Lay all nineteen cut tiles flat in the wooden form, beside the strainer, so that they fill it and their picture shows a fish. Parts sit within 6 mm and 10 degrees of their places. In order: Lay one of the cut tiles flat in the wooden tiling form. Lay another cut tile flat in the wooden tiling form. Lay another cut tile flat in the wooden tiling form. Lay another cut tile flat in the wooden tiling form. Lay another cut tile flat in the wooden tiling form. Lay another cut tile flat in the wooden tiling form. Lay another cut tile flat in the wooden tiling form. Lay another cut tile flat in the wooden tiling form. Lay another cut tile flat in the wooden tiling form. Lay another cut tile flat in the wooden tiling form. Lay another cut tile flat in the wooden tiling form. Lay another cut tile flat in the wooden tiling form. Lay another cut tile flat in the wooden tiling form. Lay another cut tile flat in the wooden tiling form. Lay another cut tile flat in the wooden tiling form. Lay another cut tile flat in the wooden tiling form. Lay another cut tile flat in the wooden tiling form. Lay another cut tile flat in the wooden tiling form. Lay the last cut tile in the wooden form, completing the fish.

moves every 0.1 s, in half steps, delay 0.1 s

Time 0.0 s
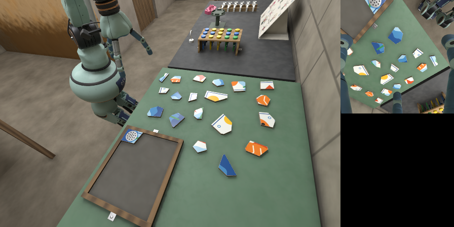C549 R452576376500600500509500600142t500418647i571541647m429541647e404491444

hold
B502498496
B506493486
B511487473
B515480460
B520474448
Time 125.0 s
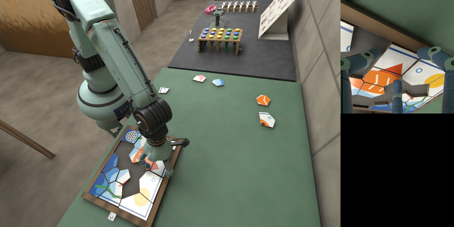C549 R470643308488599491459487410070t500460646i538522646m462522647e440524367

R544478515501494494500t500511500i490494500m510494500
R575480525500490490500m510494500
R601486532499484486500t500504500i490494500m510494500
R618492537497482484500t500504500i497498500m505497500
R625498541496482482500i497498500m504497500
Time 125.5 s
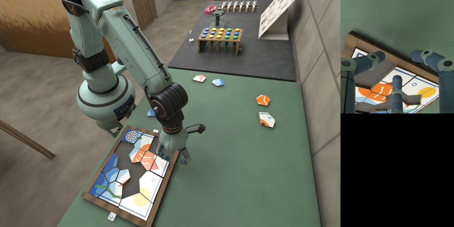C549 R489638314498599489468489406047t500470646i527516646m472516647e443523371

R627500541498482482500t500502500m502499499
R627500541496480482500t500505499i493496499m507496498
R627502543496480480500t500501500i499499500m502499500
R627502541494480481500t500504499i495497499m506497499
R627502539494482481500t500498501i501501501m498501501
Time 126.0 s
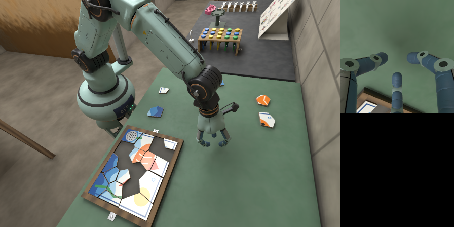C549 R525638325516598486483489402036t500474646i523513646m478513646e454529376

R627502541494482481500i501501501
R629502542492480481500
R629502540490480482500
R627504539490482482500
R625510541490482482500
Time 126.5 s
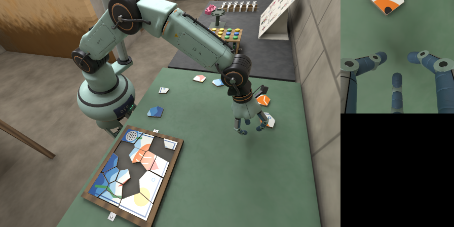C549 R560638336533593484499483401039t500473647i524514647m476513646e468541380

R625514539490482482500
R614516535490484482500
R594518529491488486500
R561514518494492489500
R532512508
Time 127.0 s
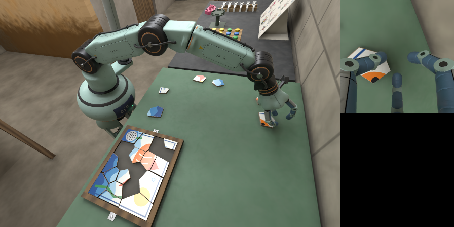C549 R590642346547586482510475404039t500473647i524514647m476514646e481563385

R513506501499498496500
hold
hold
hold
hold
R500508500
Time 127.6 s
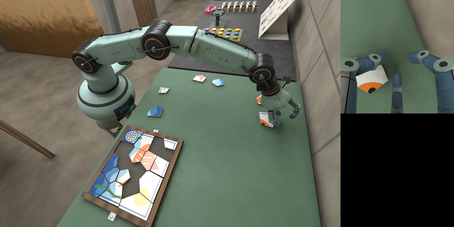C549 R593643346549585482510474404039t500473647i524514647m476514646e482568386

R502516498500500498500
R502520498
R500522498
R500518500
R498512500
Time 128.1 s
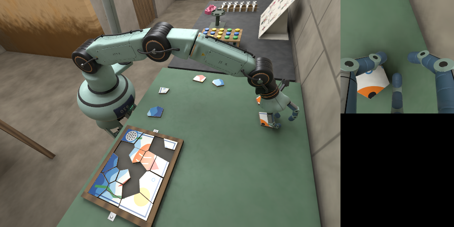C549 R593646346550585482510474404039t500473647i524514647m476514646e483570386

R495504503500500502500
R485500505501500504500
R468500511502500508500
R449502519505500513500
R437500523505500515500
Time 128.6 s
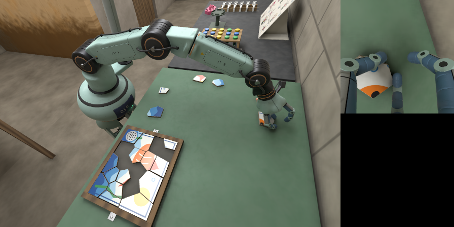C549 R589648347547586482511474404039t500473647i524514647m476514646e482566386

R435500524505500515500
R437500523508500517500
R443500520505500515500
R460500514504500511500
R477498509504500507500
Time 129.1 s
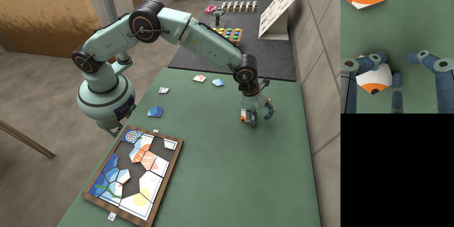C549 R572648353536593487514481403039t500473647i524514647m476514646e476551387

R490490502
R496480501501502504500
R495474503506510507500
R491474508510520510500t500494500i505503500m495503500
R482486514516536519500t500483500i515508500m485509500
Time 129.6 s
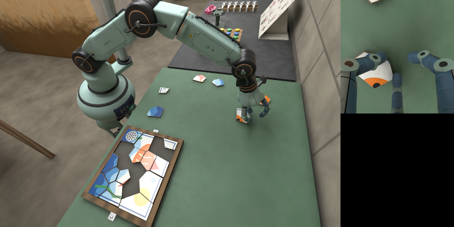C549 R568645355530595489512485402039t500473647i524514647m476514646e475548388

R475498519522548528500i514508500m486508500
R475504519521550530500
R477506517516546527500
R484506512510532518500
R491506506506516511500
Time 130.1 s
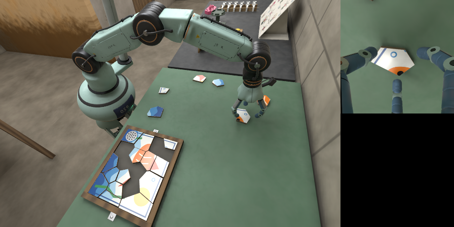C549 R562643359505600498473499404072t500456647i538522647m462522647e479556388

R496502503503506505500
hold
hold
hold
R502508500498508500500
